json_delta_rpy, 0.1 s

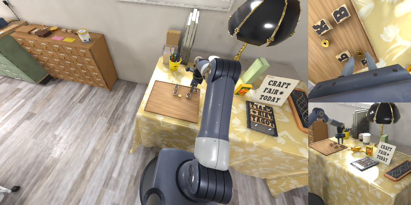R 670 40 58, 1 0 -100, 98 -19 1, 36. Base. Camera 10 172 751, 54 15 -83, 26 -96 0

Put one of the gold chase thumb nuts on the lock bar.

{"arm": {"position": {"x": -0.2, "y": 0.0, "z": -3.8}}}
